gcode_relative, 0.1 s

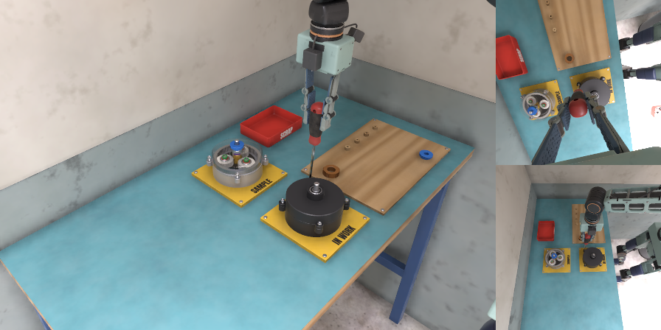R 547 33 1097, 1 0 -100, -100 -4 -1, 31. Base. Camera 83 720 1583, 56 -57 -60, -72 -70 -1

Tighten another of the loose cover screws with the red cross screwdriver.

G91 G1 X0.9 Y0.2 Z0.3 A-0.2 B-0.1 C12.5 S0.0
